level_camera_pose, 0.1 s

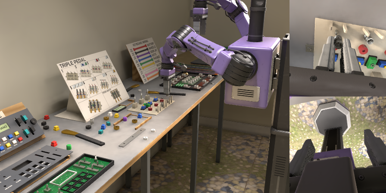R 269 211 1728, 0 100 0, 43 0 90, 94. L 120 525 1797, 0 100 -2, -44 -2 -90, 16. Base. Camera 597, 0 30 96, 100 0 0
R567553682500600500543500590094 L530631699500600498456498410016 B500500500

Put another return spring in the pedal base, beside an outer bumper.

L530635700499600500456499410010
